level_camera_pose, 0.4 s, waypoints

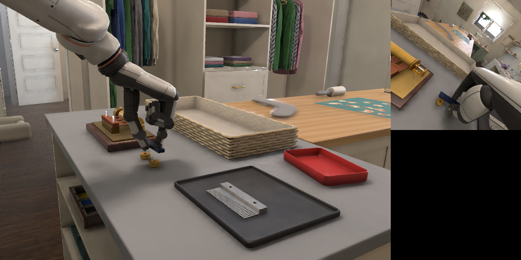R -97 232 753, 4 100 2, 86 -5 50, 1, tips 22 50 176, 23 82 178, 10 63 90, -14 60 80, -31 59 72. Camera 287, 0 26 97, 100 -2 0
R476558438504600502586495550001t500500500i500500500m500500500r500500500l500500500

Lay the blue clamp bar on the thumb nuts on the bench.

R474563439504600502586495551000t501511496i502488496m500499501l501499501
